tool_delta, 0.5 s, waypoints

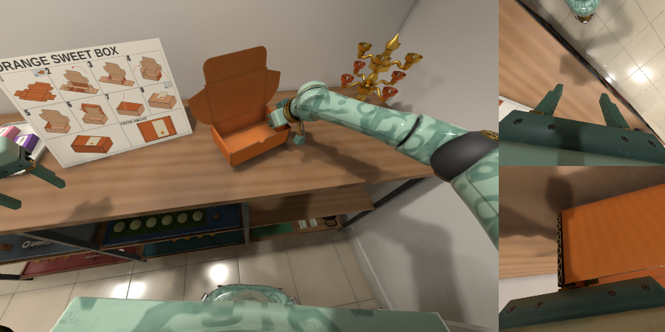R 84 393 481, -34 75 56, -86 0 -52, 9. L -462 325 165, 0 100 0, -78 0 -63, 69. Base. Head 2 54. Camera 445, 0 81 59, 100 0 0

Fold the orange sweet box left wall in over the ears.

R500501500500500500491 L500501500500500500500 B482551471 E500500
